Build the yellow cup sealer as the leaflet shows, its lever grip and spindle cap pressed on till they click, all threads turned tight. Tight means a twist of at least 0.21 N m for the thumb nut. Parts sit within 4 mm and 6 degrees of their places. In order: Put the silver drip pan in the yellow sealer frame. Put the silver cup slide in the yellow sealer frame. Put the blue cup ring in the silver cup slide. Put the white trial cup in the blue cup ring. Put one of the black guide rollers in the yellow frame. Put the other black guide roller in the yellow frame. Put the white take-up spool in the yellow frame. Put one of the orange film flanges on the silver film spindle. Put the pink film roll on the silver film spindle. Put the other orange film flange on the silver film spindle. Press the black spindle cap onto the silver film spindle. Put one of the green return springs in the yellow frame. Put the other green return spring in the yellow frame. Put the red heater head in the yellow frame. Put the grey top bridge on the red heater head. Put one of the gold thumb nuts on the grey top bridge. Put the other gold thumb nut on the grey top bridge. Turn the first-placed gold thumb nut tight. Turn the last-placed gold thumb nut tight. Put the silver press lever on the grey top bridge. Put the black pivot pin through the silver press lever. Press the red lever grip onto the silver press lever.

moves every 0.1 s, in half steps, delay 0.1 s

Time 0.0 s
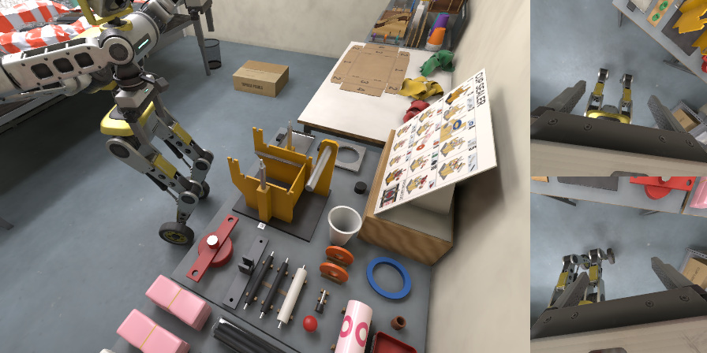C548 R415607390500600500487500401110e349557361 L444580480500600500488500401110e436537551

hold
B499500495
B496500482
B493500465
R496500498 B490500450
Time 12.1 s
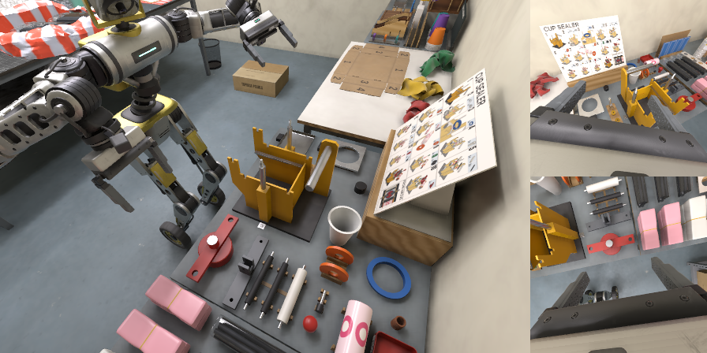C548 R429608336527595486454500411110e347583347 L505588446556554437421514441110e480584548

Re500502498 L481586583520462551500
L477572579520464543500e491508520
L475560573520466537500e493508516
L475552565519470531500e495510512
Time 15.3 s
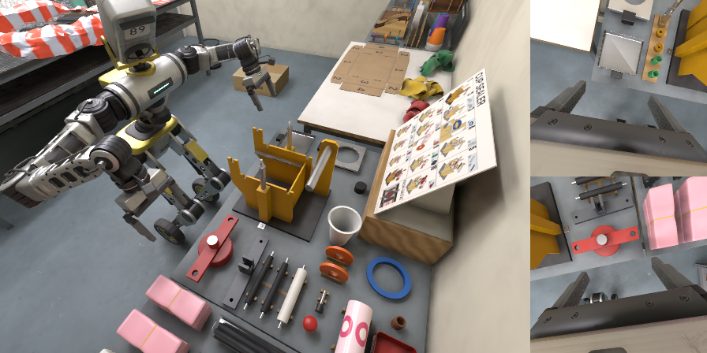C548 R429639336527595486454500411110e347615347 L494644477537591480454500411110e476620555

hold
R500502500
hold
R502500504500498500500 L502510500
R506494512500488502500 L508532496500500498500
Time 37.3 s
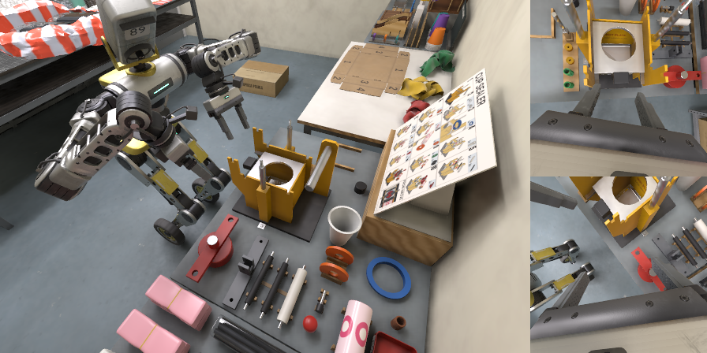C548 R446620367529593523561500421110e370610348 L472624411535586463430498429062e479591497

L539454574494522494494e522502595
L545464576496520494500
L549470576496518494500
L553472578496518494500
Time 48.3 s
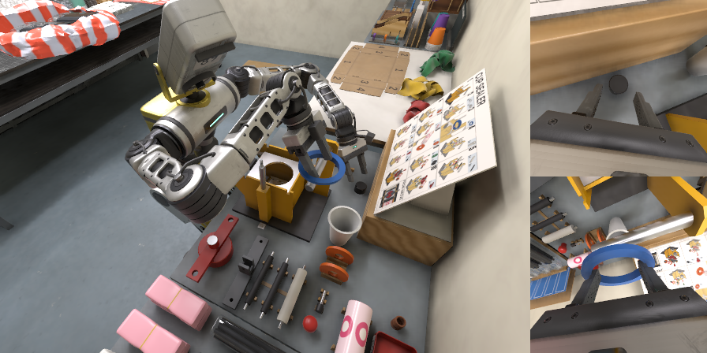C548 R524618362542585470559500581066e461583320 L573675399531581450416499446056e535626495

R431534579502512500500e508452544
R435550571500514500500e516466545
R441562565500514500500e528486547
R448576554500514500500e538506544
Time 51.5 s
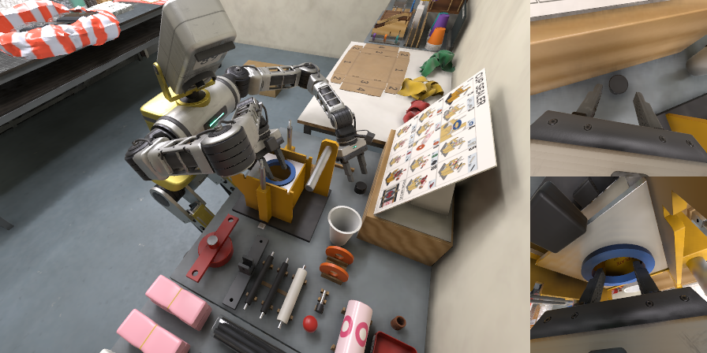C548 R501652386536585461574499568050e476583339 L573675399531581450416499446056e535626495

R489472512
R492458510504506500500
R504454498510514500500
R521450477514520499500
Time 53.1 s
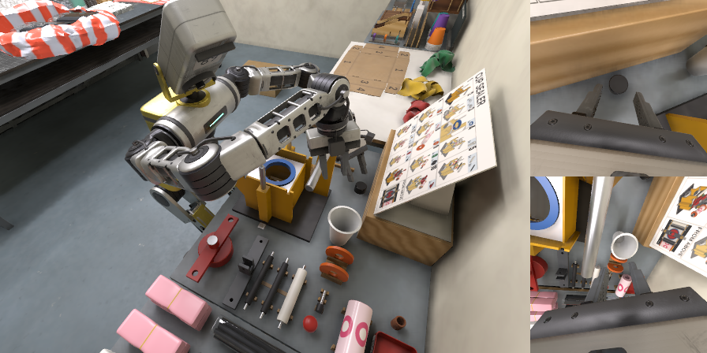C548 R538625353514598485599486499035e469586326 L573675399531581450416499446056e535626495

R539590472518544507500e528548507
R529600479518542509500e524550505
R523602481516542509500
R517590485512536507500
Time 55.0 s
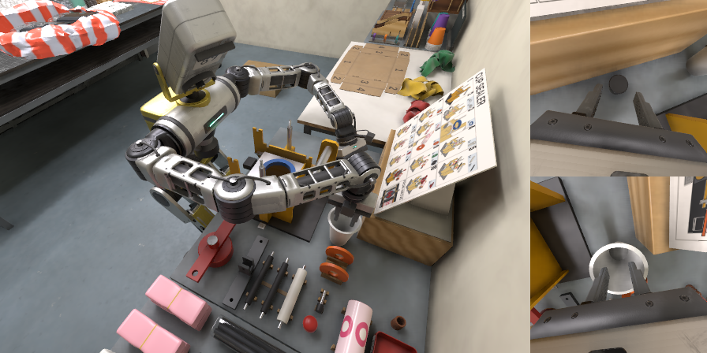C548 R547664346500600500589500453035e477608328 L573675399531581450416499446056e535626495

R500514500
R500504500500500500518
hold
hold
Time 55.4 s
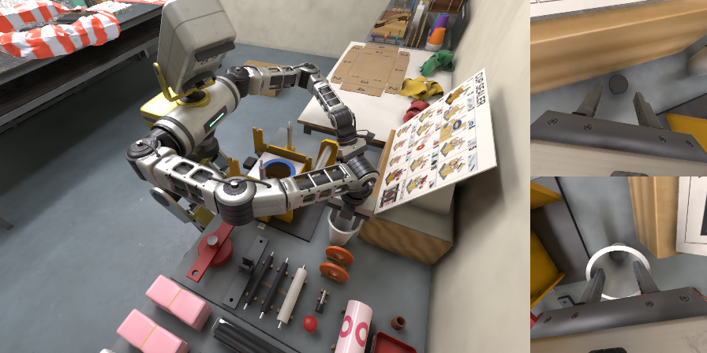C548 R547666346500600500589500453051e477609328 L573675399531581450416499446056e535626495

hold
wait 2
R500472500e498480502
R500442498500498500500e498466504
R498412496500492500500e496454506
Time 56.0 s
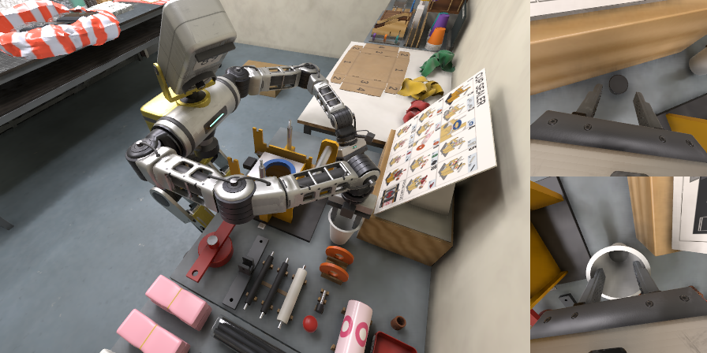C548 R547660345500600500589500454051e477606328 L573675399531581450416499446056e535626495

R494398492500486500500
R488390491500484500500
R484390489500484500500
R477390487500482500500
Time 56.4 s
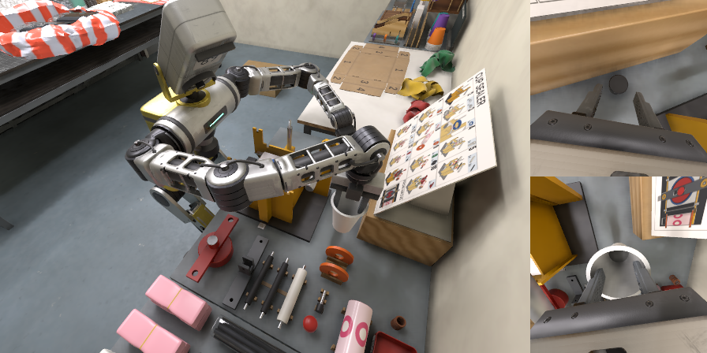C548 R544637344500600500593500464051e475595329 L573675399531581450416499446056e535626495

R474392489500482500500e482446507
R466396495500482500500e478446505
R458400502500482500500e476450501
R452410508500482500500e470450497
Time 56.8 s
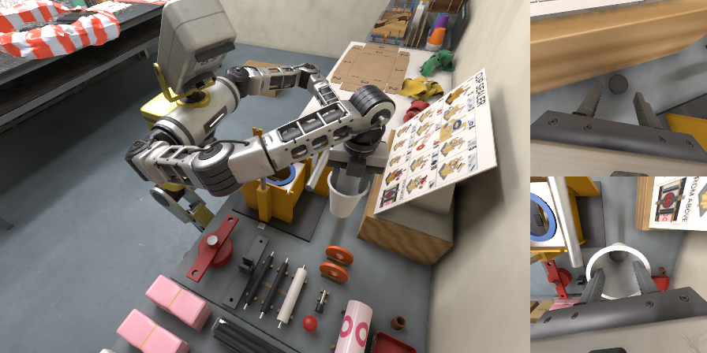C548 R537615343500600500597500477051e471584330 L573675399531581450416499446056e535626495

R449422516500482500500e462442498
R449442524500482502500e458444498
R451458530500484502500e458452498
R448474542500482500500e462466490
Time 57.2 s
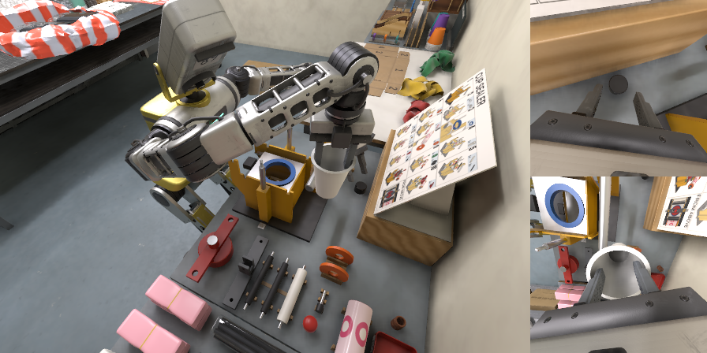C548 R527601347500600500599500490051e462573329 L573675399531581450416499446056e535626495

R442484554500480500500e457470488
R437502569502478500500e459472488
R435520579502478500500e467482487
R439538583500478502500e482494489
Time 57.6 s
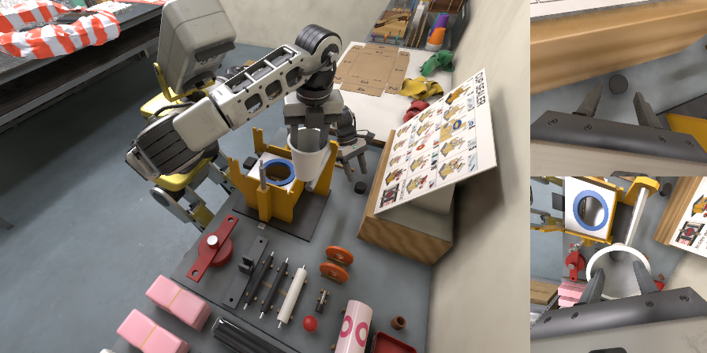C548 R515600359501600500600499504051e455568327 L573675399531581450416499446056e535626495

R447550584500478502500e496500496
R455562582502476500500e506506500
R461568578502476500500e514510505
R471570569502474500500e528520505
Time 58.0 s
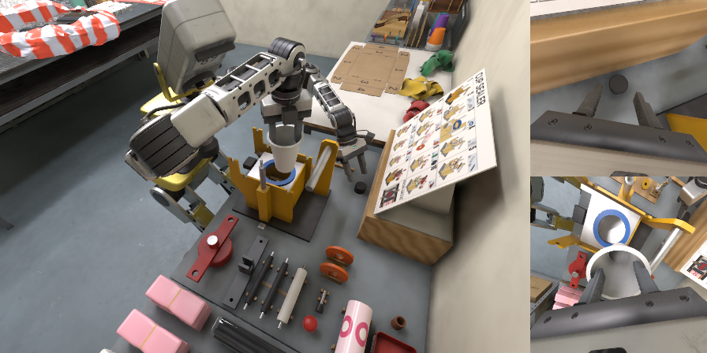C548 R503614378500600500597500523051e454568326 L573675399531581450416499446056e535626495

R478572559500472500500
R489574534500478500500
R495574516502488500500
R498578504
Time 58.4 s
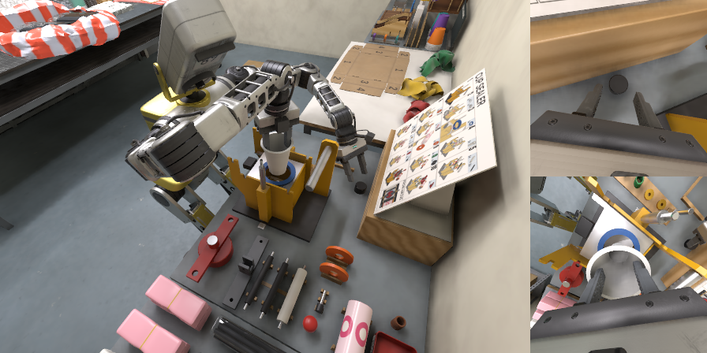C548 R500629387500600500593499538051e460574326 L573675399531581450416499446056e535626495

R500580500e518528493
R500574500e516524497
R500562500e514520499
R500536500
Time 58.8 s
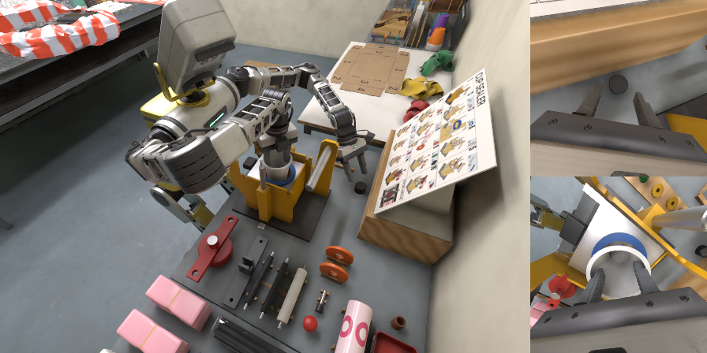C548 R500644387500600501593499538051e463578325 L573675399531581450416499446056e535626495

hold
hold
hold
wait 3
R502508498498498500500
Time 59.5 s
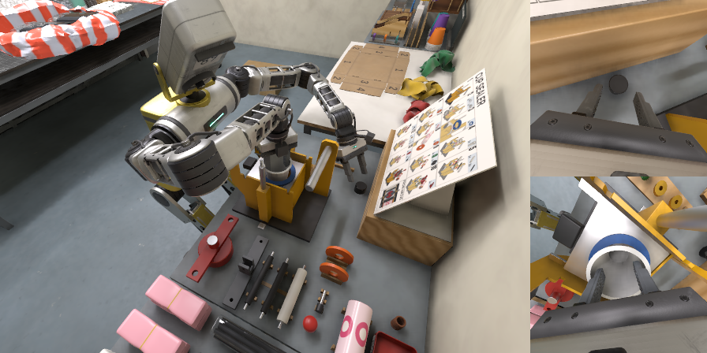C548 R500646387500600501593499538051e464580325 L573675399531581450416499446056e535626495

R504516496496498502500
R502526498
R500532500
R500528500
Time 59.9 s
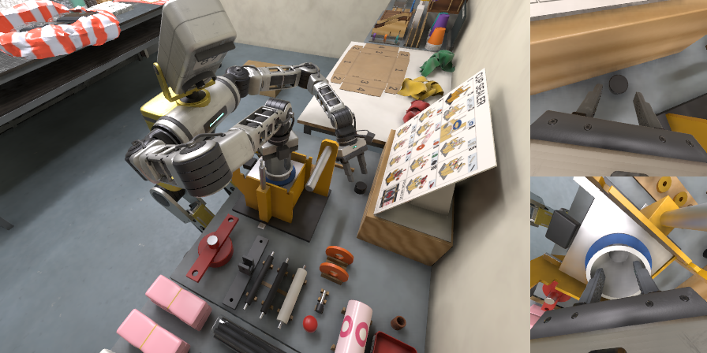C548 R500651386499600499592501538051e466582325 L573675399531581450416499446056e535626495

R500520500
R500516500
R500514500
R500508500
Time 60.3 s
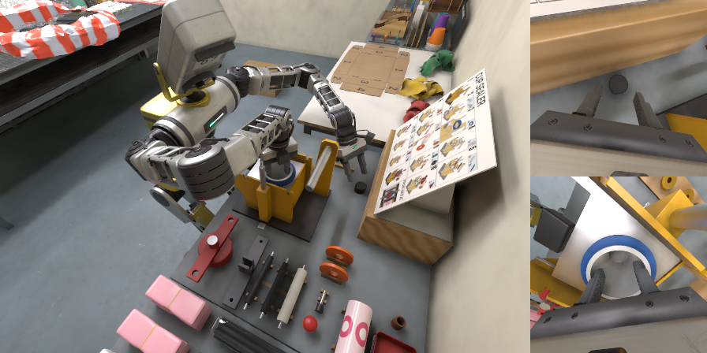C548 R501655386499600499592501538051e467584325 L573675399531581450416499446056e535626495

hold
hold
R500500500500500500497
hold
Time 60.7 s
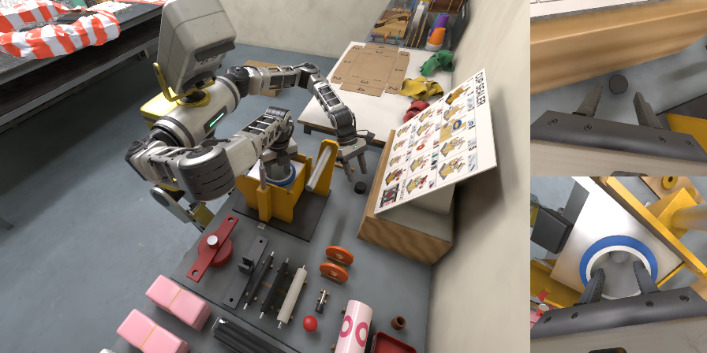C548 R500656386499600499592501538048e467584325 L573675399531581450416499446056e535626495

R500500500500500500497
hold
R500500500500500500497
hold
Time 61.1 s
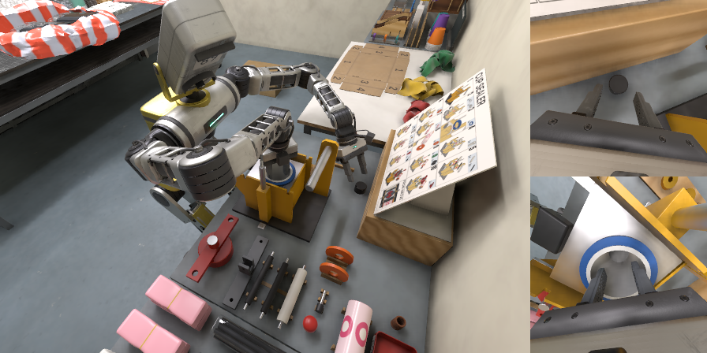C548 R500656386499600499592501538042e467584325 L573675399531581450416499446056e535626495

R500500500500500500497
hold
R500496500500500500497
R500476500
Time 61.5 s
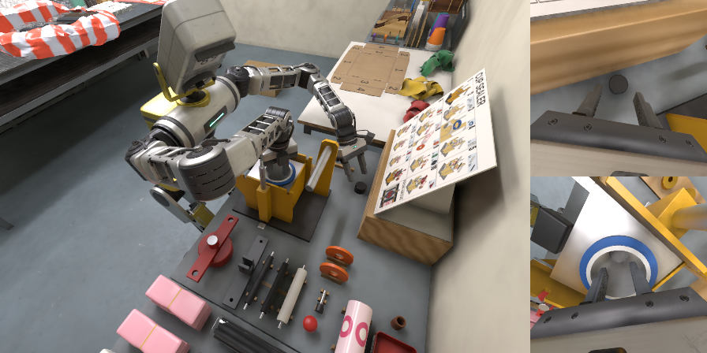C548 R500655386499600499592501538036e467584325 L573675399531581450416499446056e535626495

R500452500
R496442500e482470503
R490444496
R469450485
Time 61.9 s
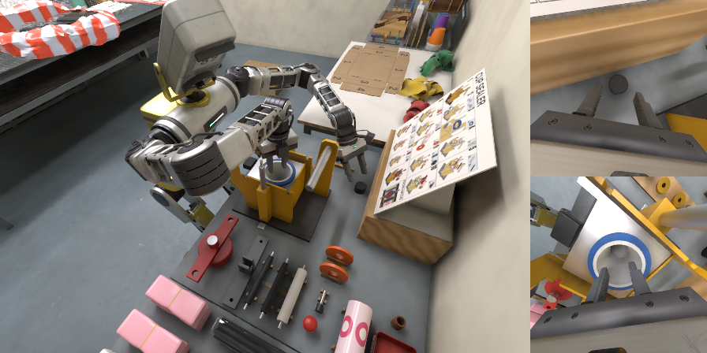C548 R500644386500600499592501538036e464579325 L573675399531581450416499446056e535626495

R445456472
R426460459
R420462447500502500500e418488447
R421470437500508500500e408496444
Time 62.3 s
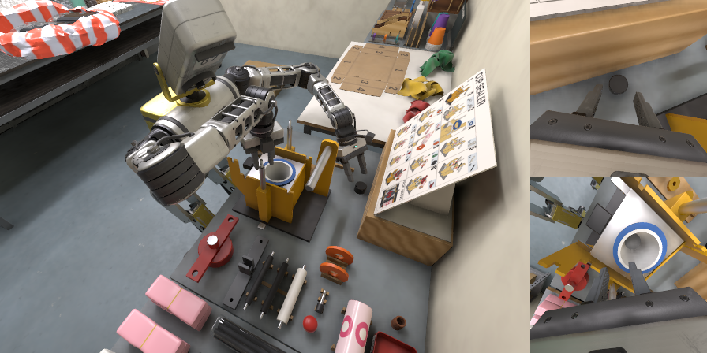C548 R486635378500600499593500538036e450576316 L573675399531581450416499446056e535626495

R425482429500514500500e402510444
R436498417500526502500e400528444
R450512408500536502500e400542448
R470528403500540502500e410552456
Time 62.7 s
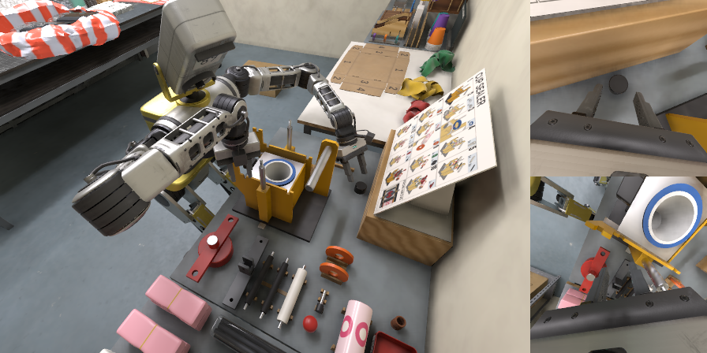C548 R472634361500600500598500521036e428581304 L573675399531581450416499446056e535626495

R486542403498538500500
R502554406498536500500
R510560407500534500500
R518562409500534500500
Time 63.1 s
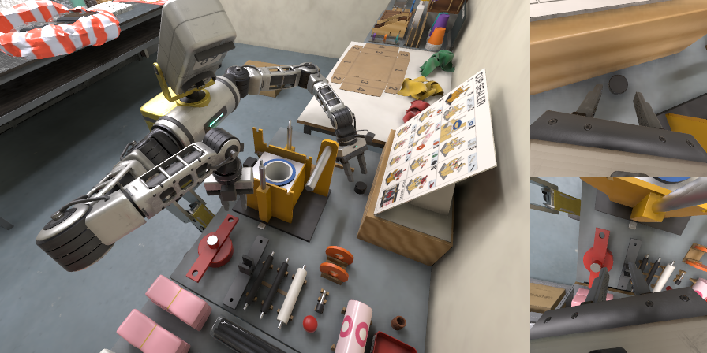C548 R471644341500600500600500495036e414594297 L573675399531581450416499446056e535626495

R522564413498532500500
R526566415498532500500
R526568413500530500500
R526568413500530500500e494522496
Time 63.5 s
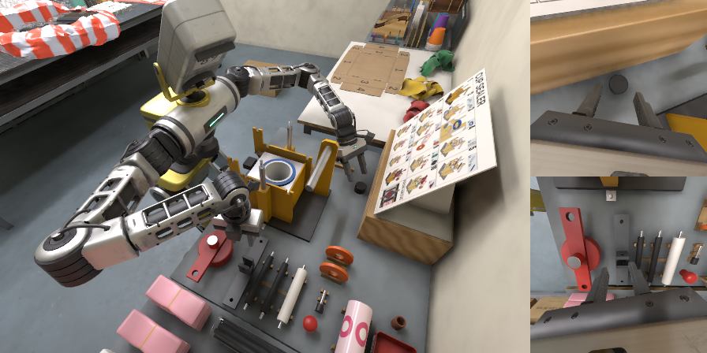C548 R476656325500600500597500474036e410600296 L573675399531581450416499446056e535626495

R524564415498530500500e502514498
R521554429498524500500
R516542445498518500500
R509524470
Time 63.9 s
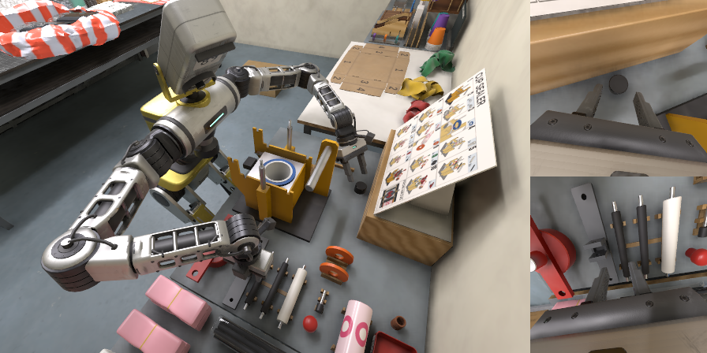C548 R481670308499600500589501455036e411605295 L573675399531581450416499446056e535626495

R503508488
hold
hold
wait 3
R500520500
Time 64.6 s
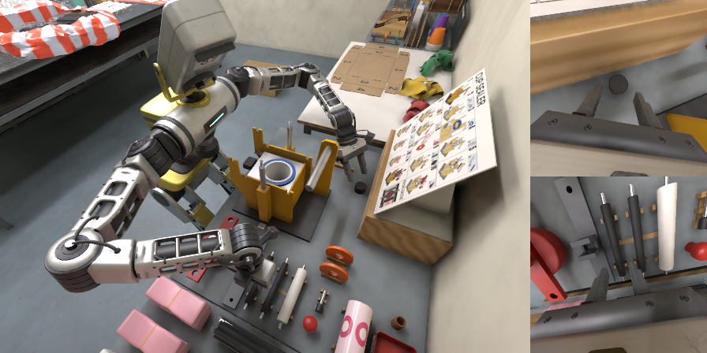C548 R481671306500600500589500454036e411605295 L573675399531581450416499446056e535626495

R500540500
R500552500500502498500
R500550500
R500542500
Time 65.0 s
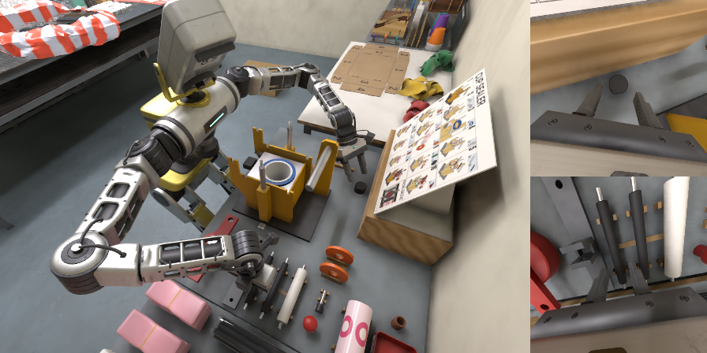C548 R481680306500600500588499453036e412608294 L573675399531581450416499446056e535626495

R500530500
R500516500
hold
hold
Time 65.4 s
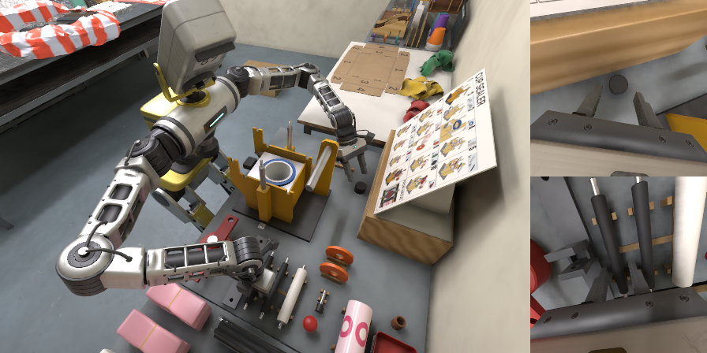C548 R481684306501600500588499453036e413609294 L573675399531581450416499446056e535626495

R500500500500500500464
hold
hold
hold
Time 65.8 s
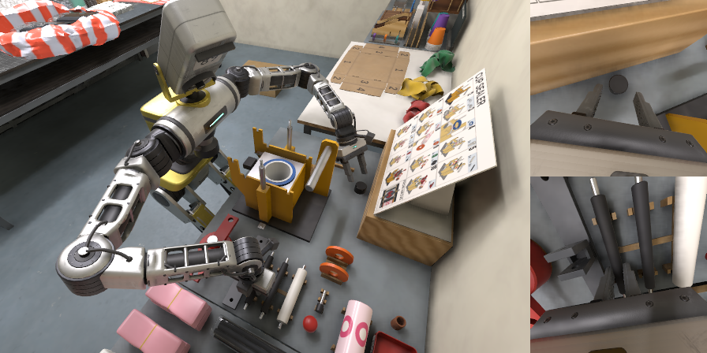C548 R481684306500600500588499453017e413609294 L573675399531581450416499446056e535626495

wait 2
R500474500
R502448502
R507422514e494474502
R513408525e506466504
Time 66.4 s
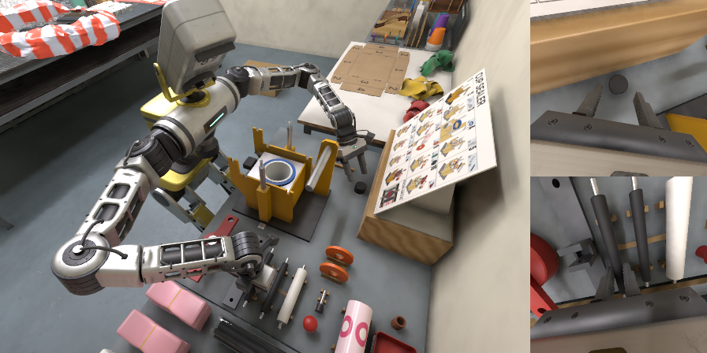C548 R482675307501600500588499453017e412607295 L573675399531581450416499446056e535626495

R520406541e520460505
R526412551500500500500
R533418561500500498500
R535424565
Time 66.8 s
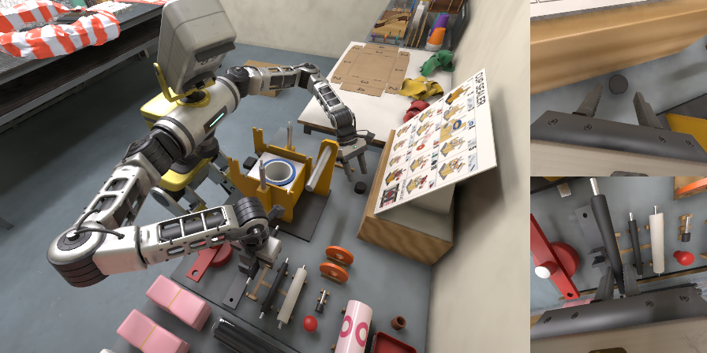C548 R487656318501600499588498453017e418598296 L573675399531581450416499446056e535626495

R539430568500500498500
R543432570
R545438574500500498500e563452527
R547444576e563450533
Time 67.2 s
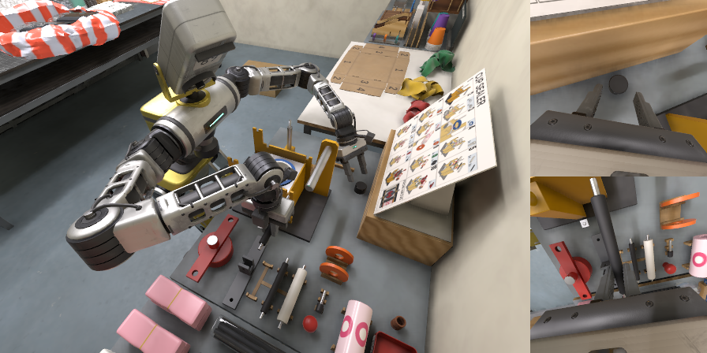C548 R496641333502600499588497453017e430589300 L573675399531581450416499446056e535626495

R549452580500500498500e568456539
R550462584500500498500e572466543
R548480590500500498500e572472547
R546496592500500496500e570476551
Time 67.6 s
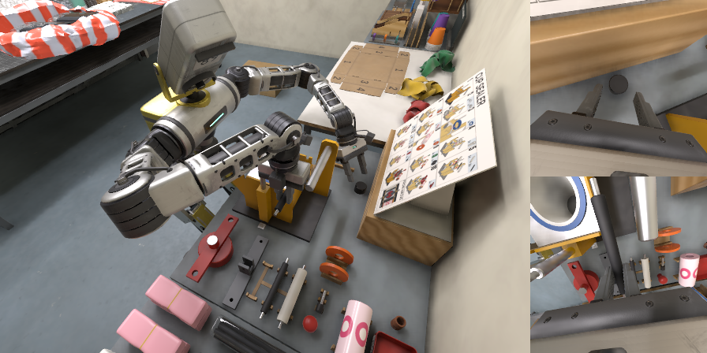C548 R506633351503600498588496453017e446581310 L573675399531581450416499446056e535626495

R540518592e566486549
R530532587500500496500
R519538567498500496500
R508534546
